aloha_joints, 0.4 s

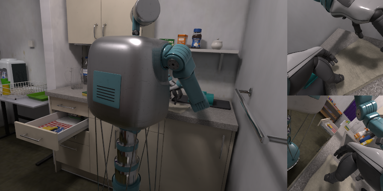R joints 38 14 -35 97 66 -93 -53, 405 -33 362, 2 4 -100, -20 98 3, 70, tips 15 4 124, 21 89 126, 4 89 125. L joints 66 11 -63 60 82 -63 -42, 543 -6 361, -1 -4 -100, -20 98 -3, 45, tips 15 -17 125, 21 -77 126, 4 -77 125. Torso joints 400. Base. Camera -686 -584 706, 79 56 -25, 59 -81 5
[1.150, 0.191, -1.105, 1.041, 1.432, -1.096, -0.737, 0.47, 0.015, -0.017, 0.125, 0.021, -0.077, 0.126, 0.004, -0.077, 0.125, 0.663, 0.249, -0.618, 1.695, 1.145, -1.617, -0.917, 0.73, 0.015, 0.004, 0.124, 0.021, 0.089, 0.126, 0.004, 0.089, 0.125, 0.400, 0.000, 0.000, 0.000]

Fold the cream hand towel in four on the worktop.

[1.150, 0.192, -1.105, 1.045, 1.431, -1.096, -0.734, 0.47, 0.015, -0.017, 0.125, 0.021, -0.077, 0.126, 0.004, -0.077, 0.125, 0.662, 0.249, -0.618, 1.697, 1.145, -1.617, -0.916, 0.73, 0.015, 0.004, 0.124, 0.021, 0.090, 0.126, 0.004, 0.089, 0.125, 0.400, 0.018, 0.002, -0.059]
